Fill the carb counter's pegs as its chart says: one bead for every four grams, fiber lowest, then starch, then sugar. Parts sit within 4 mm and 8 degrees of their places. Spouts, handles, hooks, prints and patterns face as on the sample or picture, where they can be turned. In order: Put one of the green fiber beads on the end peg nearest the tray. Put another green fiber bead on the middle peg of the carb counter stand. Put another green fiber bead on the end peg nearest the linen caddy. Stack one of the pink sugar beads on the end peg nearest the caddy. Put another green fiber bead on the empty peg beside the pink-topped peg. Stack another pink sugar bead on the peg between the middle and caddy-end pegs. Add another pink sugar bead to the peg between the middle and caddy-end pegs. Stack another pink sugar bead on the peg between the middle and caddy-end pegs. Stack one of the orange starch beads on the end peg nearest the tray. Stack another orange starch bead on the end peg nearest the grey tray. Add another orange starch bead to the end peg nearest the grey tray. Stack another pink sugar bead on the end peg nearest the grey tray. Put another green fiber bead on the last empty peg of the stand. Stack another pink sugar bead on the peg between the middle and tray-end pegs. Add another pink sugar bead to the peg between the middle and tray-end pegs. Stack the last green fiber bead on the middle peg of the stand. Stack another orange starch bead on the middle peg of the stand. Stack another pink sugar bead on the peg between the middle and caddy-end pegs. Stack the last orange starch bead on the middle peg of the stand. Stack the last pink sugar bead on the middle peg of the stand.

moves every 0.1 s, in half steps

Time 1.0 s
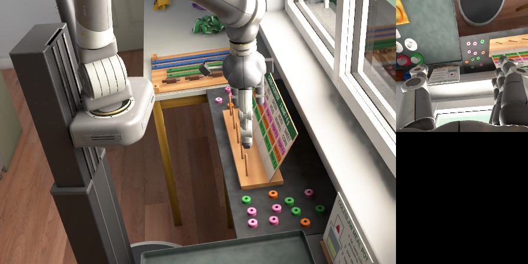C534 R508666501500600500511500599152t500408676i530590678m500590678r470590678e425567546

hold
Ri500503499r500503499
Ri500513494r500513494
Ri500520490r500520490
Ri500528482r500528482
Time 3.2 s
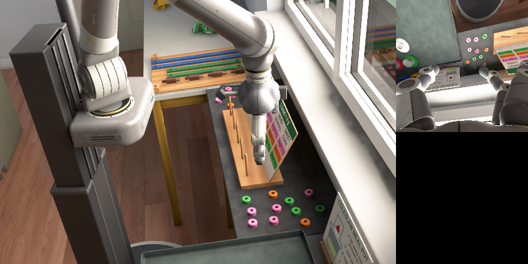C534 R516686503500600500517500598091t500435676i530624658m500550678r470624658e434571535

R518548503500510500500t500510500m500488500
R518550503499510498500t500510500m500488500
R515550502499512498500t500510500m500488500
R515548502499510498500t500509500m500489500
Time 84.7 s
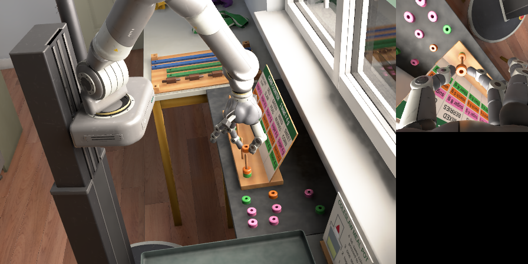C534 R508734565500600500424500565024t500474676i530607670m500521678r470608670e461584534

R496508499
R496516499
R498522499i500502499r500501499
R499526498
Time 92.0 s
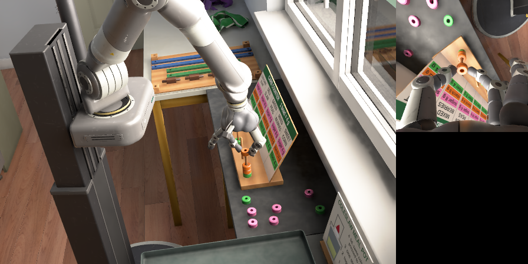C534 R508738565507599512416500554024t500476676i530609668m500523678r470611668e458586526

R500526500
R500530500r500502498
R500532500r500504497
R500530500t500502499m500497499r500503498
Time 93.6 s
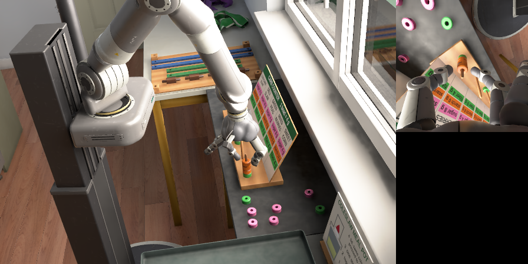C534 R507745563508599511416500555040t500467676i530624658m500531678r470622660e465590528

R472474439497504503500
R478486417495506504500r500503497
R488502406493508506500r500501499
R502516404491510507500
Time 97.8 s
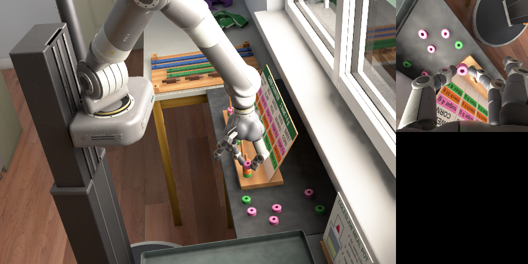C534 R509738552500600499424501565023t500477676i530598675m500523678r470596676e459587527

R498474590i500496501
R498482565
R499492540
R499498517
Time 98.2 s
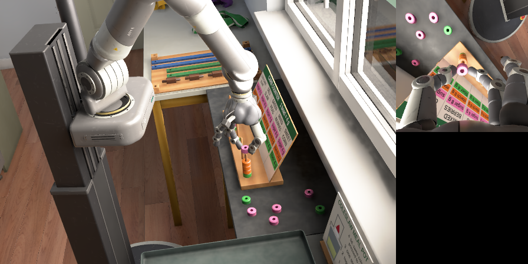C534 R508734565500600500424500565023t500477676i530594676m500523678r470595676e461584534

R500500506
hold
R500500500
hold
hold
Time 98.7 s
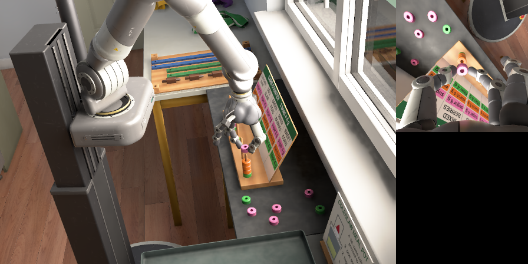C534 R508734565500600500424500565023t500477676i530594676m500523678r470595676e461584535

R500508500
R500516500
R502522499
R502524499
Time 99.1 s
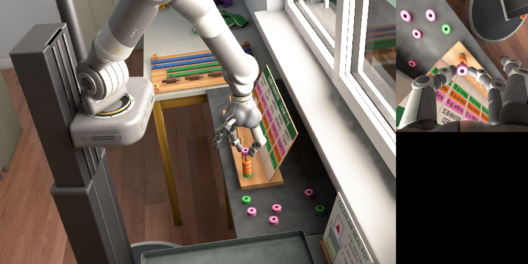C534 R508738565500600500424500565023t500477676i530594676m500523678r470595676e463586535

R500526500
R500526500t500505499m500493498
R500522500t500502499m500498499
R500516500t500499500m500501500
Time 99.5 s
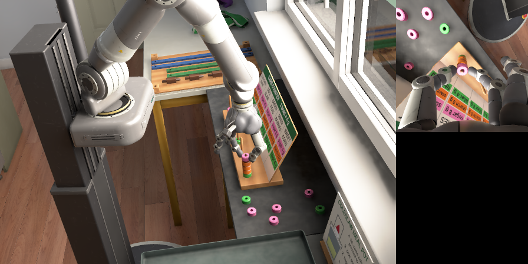C534 R508743565500600500424500565024t500476676i530594676m500524678r470595676e468589535

R500508500t500498500m500502500
Rt500496500m500503500
Rt500495500m500504500
Rt500493500i500514493m500506500r500515492
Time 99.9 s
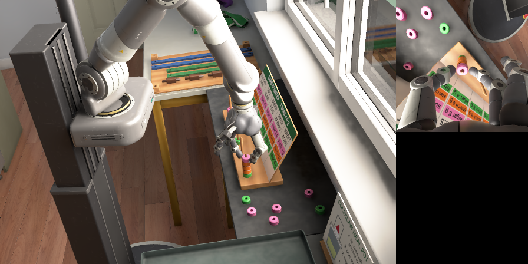C534 R508744565500600500424500565032t500472676i530594676m500527678r470595676e469590535

Ri500517491m500504500r500520489
Ri500521488r500523485
R499498498i500515490r500516489
R496488495i500512491r500511491
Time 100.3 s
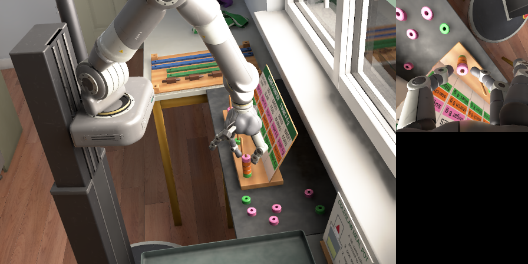C534 R508744565500600500424500565039t500468676i530616664m500530678r470620661e468589535

R492478488i500509493r500507494
R482480466
R470490440i500504497r500503497
R475514420r500503497
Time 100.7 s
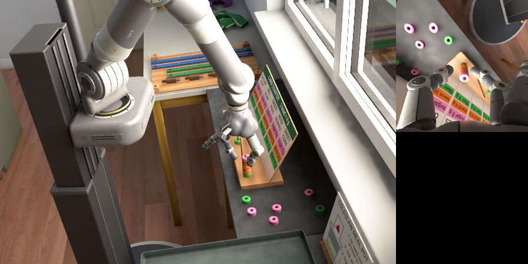C534 R504741555500600500424500565039t500468676i530625657m500530678r470620661e462586532

R488540412
R502562427r500503497
R511572445r500503497
R512560468r500503497
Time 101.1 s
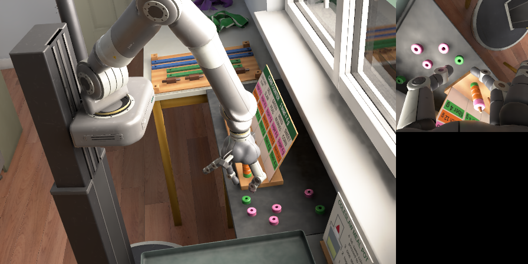C534 R504754541500600501424499565039t500468676i530625657m500530678r470618663e466594522

R506538486r500503497
R503518495r500504497
R500508500
hold
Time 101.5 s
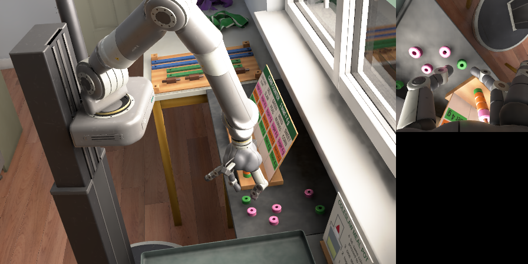C534 R505758540500600500424500565039t500468676i530625657m500530678r470619662e470598522

Rr500505496
Rr500505496
Rr500504496
R500502500
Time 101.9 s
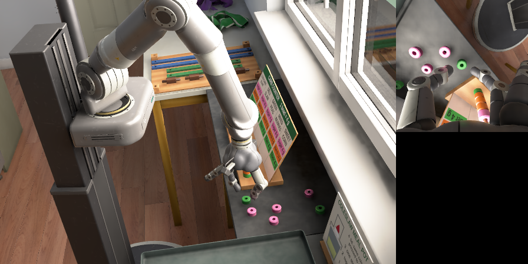C534 R505758540500600500424500565039t500468676i530625657m500530678r470622659e470598522

R501512502r500503497
R501522502r500503497
R501528502
R500526500t500504500m500496500
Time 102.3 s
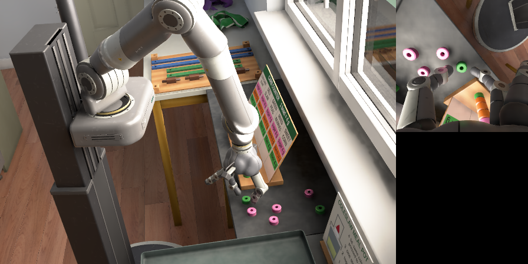C534 R505763540500600500424500565039t500468676i530625657m500530678r470621661e474601523

R500518500t500505500m500494500
R500512500t500505500
R500506500t500505500m500494500
R502502499t500505500m500494500
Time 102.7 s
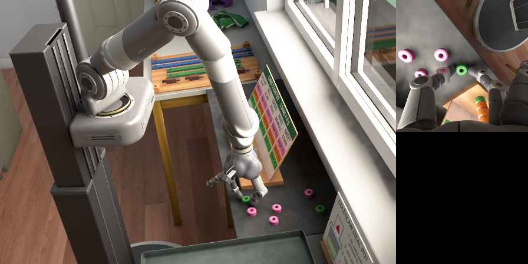C534 R505765540500600500424500565027t500473676i530625657m500524678r470620661e476603524

Rt500505500
Rt500503499i500499501m500495498r500503497
Rt500505498i500495504m500491497r500499500
Ri500491508m500491496r500495504
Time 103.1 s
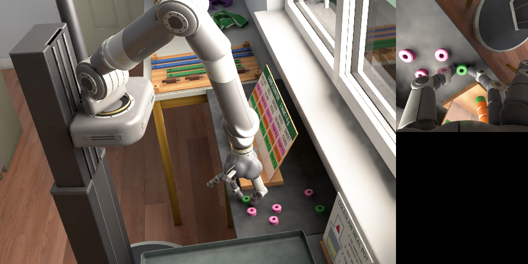C534 R505766540500600500424500565023t500475676i530622660m500522678r470617663e476603524

Rt500507498m500490497r500493505
R499490502t500506498i500492506r500495504
R495476505i500492506m500491497r500497502
R490456517i500492506r500499500
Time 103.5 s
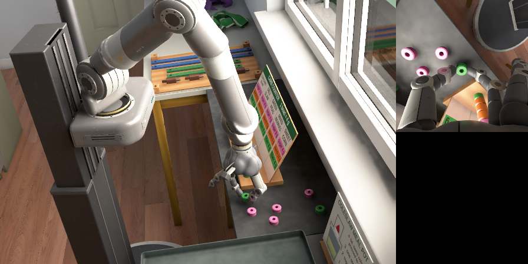C534 R504762541500600500424500565023t500475676i530612667m500521678r470609670e474601524

R483440530i500492505
R478430546i500495503r500497502
R474428555i500498501r500493504
R476432563i500497502
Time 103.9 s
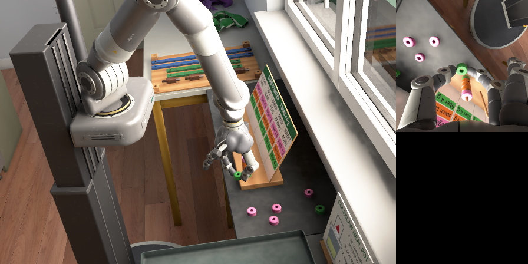C534 R500746551501600500424501565023t500475676i530606671m500521678r470604672e465589530

R478436571i500496502r500496502
R486444577r500497501
R497454584501500502500r500497501e483478530
R512468588i500497501r500496502
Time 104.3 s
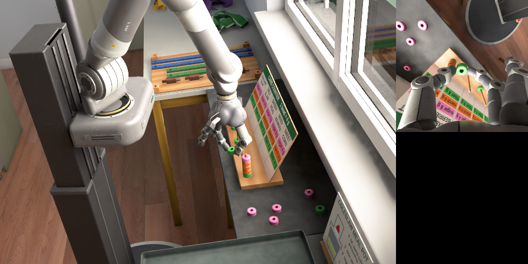C534 R498735569500600499424501565023t500475676i530602673m500521678r470599674e458581538

R528482590i500496502r500495502
R534496584
R536502575i500496502
R527504553
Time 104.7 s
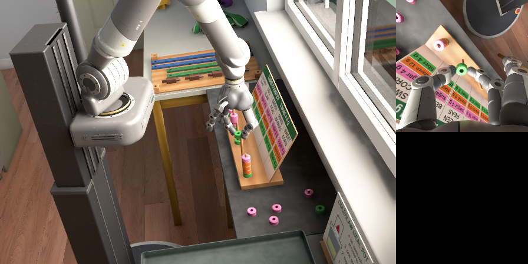C534 R505734586500600499424500565023t500475676i530597675m500521678r470595676e465583545

R517504531
R506502513
R503500503
R502500501
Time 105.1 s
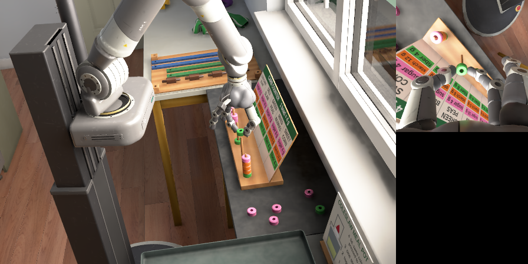C534 R506734589500600500424500565023t500475676i530596676m500521678r470595676e467585547

hold
R500500500
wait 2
R500508500
R499516502
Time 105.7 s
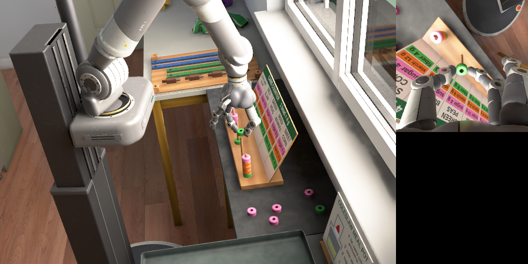C534 R506735589500600500424500565023t500475676i530596676m500521678r470595676e468585547

R499522502
R500524500
R500528500
R499534498
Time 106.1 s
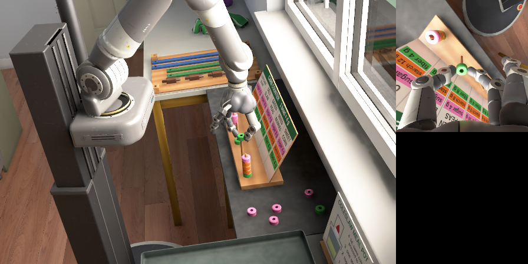C534 R506740589500600500424500565023t500475676i530596676m500521678r470595676e472588549

R500540500
R500546500
R500548500
R500548500
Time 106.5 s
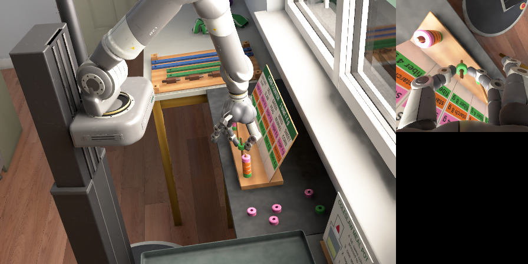C534 R506750589499600500424500565023t500475676i530596676m500521678r470595676e479594552

R500544500
R500538500t500505499i500499500m500493498
R499528498t500502499m500497499
R499518498t500499500i500501500m500501500
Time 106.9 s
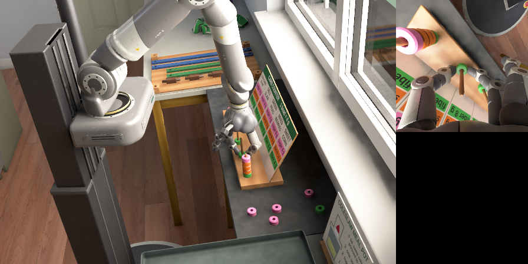C534 R506759589500600500424500565023t500475676i530595676m500522678r470595676e484599556

R500508500t500498500i500501500m500502500
Rt500497500m500503500
Rt500496500m500504500
Rt500493500i500513493m500507500r500513493
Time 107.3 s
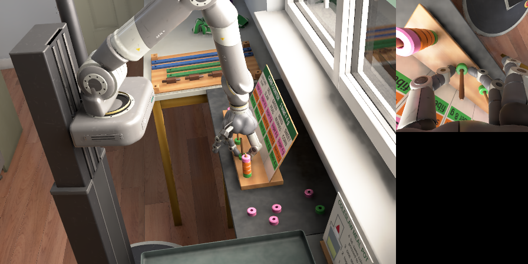C534 R506760589500600500424500565029t500472676i530596676m500525678r470595676e485600556

Rt500495500i500517490r500520489
Ri500516490r500522487
Ri500513491r500518488
R499490498i500513490r500511491
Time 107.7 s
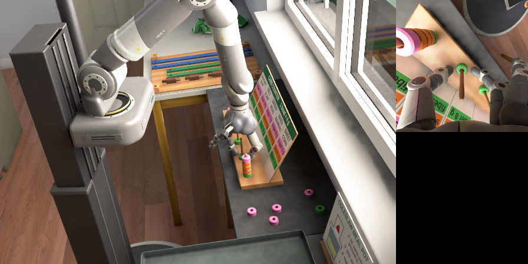C534 R506760589500600500424500565040t500468676i530614666m500530678r470618663e485600556

R497476497i500510492
R491452492i500506494r500504496
R485430485i500503497
R485418471r500505496
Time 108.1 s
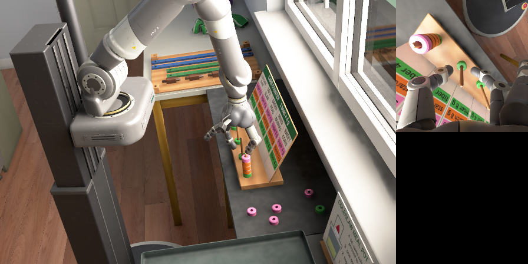C534 R505750587500600500424500565040t500468676i530623658m500531678r470620661e478592552

R492416457500498500500r500505496
R505426438501494502500r500505496
R520442424501490502500r500502498
R531464412501488502500
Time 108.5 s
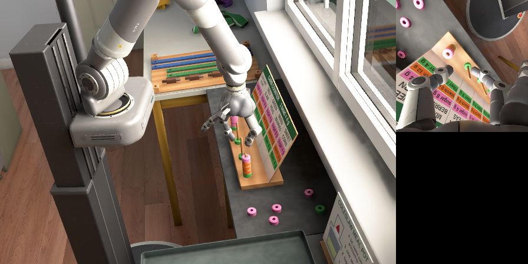C534 R506734575500600500421500561040t500468676i530625657m500531678r470624657e462583540

R538484408501486502500
R540508407500486500500
R541528409500486500500
R540544414498486501500
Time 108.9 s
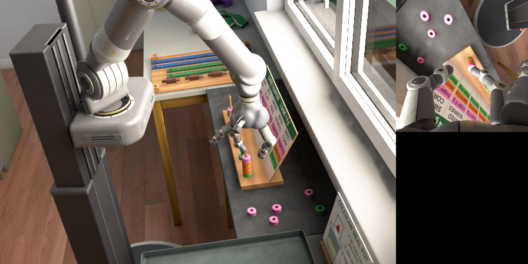C534 R514734555499600501415499552040t500468676i530625657m500531678r470625657e460587527

R539552418498486499500
R536558423499488498500
R535560426499490498500e525560449
R533562432
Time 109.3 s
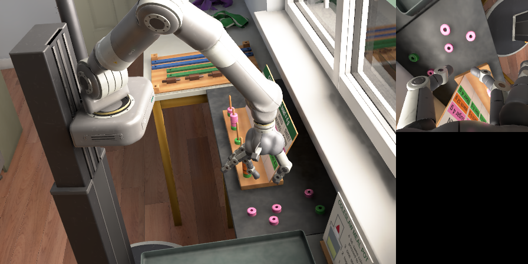C534 R522747537499600501410499544040t500468676i530625657m500531678r470625657e466599516

R529560440498498499500
R520546459
R510530478
R506514490
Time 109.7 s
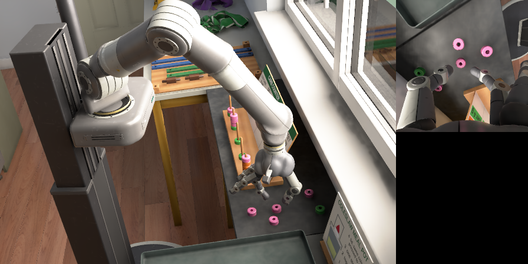C534 R527757528500600500410500543040t500468676i530624657m500531678r470625657e470609510

R503506497500500500500
hold
R500500500
hold
hold
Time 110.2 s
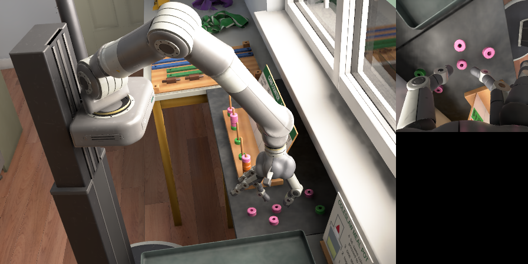C534 R527758527499600500410500543040t500468676i530624657m500531678r470625657e471610510

R500512500
R498526501
R499530502
R501526502t500504500m500495500
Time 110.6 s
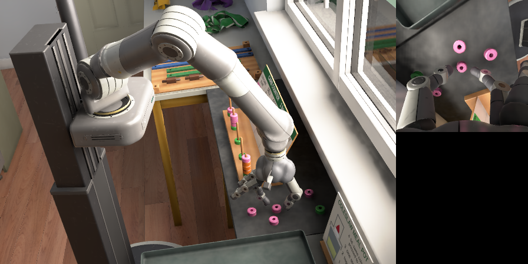C534 R527763527499600500410499543040t500468676i530624657m500531678r470625657e473613510

R500518500t500507500m500493500
R500510500t500503499i500498502m500495498r500498502
R500506500t500502500i500501500m500497500r500499500
Rt500505500m500495500r500499500
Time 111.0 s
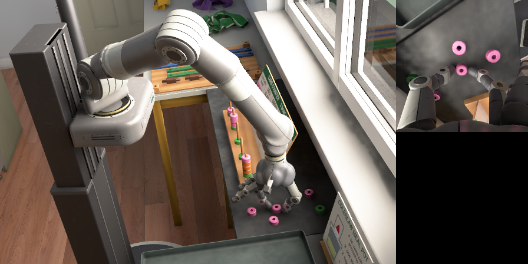C534 R527766527499600500410500543030t500472675i530624657m500525677r470624658e475615510

Rt500504501m500497501r500501499
Rt500504500m500496500
Rt500501500
Rt500503499i500499501m500493498r500496503
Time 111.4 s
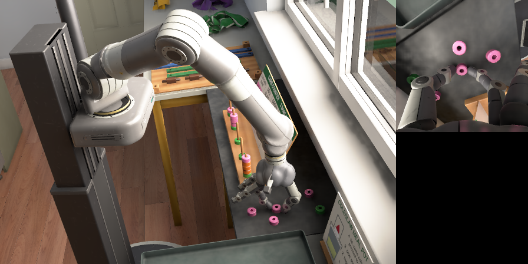C534 R527765527500600500410500543025t500474676i530624658m500523678r470625657e475615510

R498498501t500505498i500494505m500491497r500493506
R497490503i500490508r500493506
R496476509t500507498m500491497r500492506
R488456522500502500500t500506498i500492506r500492506
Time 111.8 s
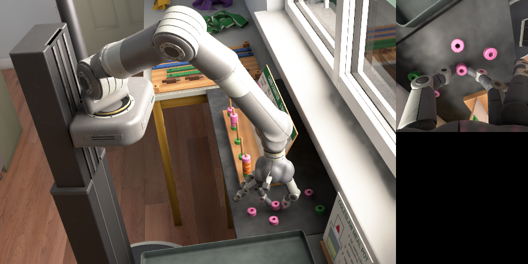C534 R526762529500600500410500543023t500475676i530615665m500521678r470616664e473612511

R477438538500504500500i500492505r500492506
R471430550500508500500i500492505r500492505
R467428559500510500500i500492505r500492505
R466430562501510502500i500492505r500492505
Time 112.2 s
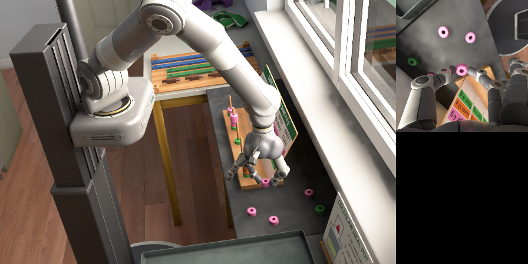C534 R520746540500600500413501549023t500475676i530606671m500521678r470607670e467599518

R467434566501512502500i500492505r500492505
R468440571501512502500i500493503r500492505
R470446579501512502500
R477460588501512502500
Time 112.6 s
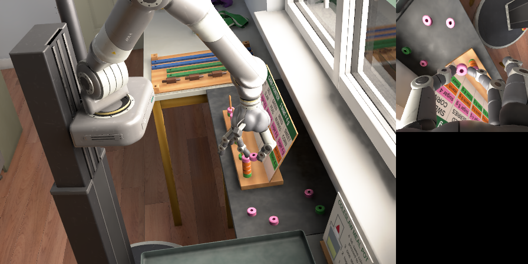C534 R513734557500600499418500557023t500475676i530598675m500521678r470599675e460587528

R481474593500512500500i500496501r500499500
R482488597502512499500
R482500597502510501500e520498540
R482508590501508502500r500498501e528506540
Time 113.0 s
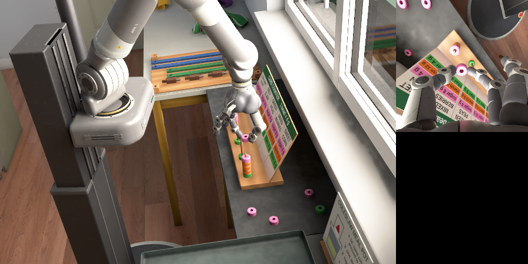C534 R509732578500600499423500563023t500475676i530594676m500521678r470598675e462583540

R484514577
R487514556502502499500
R492510531
R498504513
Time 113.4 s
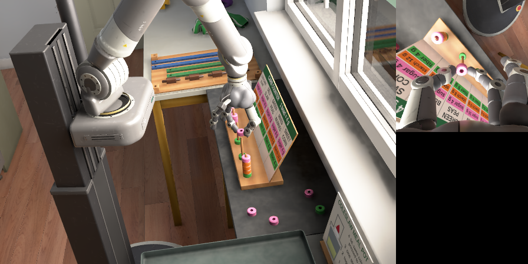C534 R506734588500600500424500565023t500475676i530594676m500521678r470596676e467584547

R500500506
hold
R500500500
hold
